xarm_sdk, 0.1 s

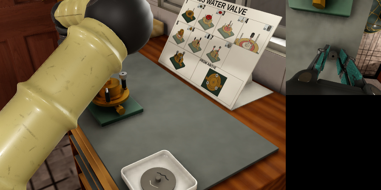R 710 188 919, 0 0 -100, -88 48 0, 32. Camera 197 -589 1405, 63 57 -53, 65 -76 -5
arm.set_servo_cartesian([710.4, 188.0, 918.9, -180.0, 0.1, -118.9])
arm.set_gripper_position(244)

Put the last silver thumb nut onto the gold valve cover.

arm.set_servo_cartesian([710.5, 188.1, 916.2, -180.0, 0.2, -118.9])
arm.set_gripper_position(1)
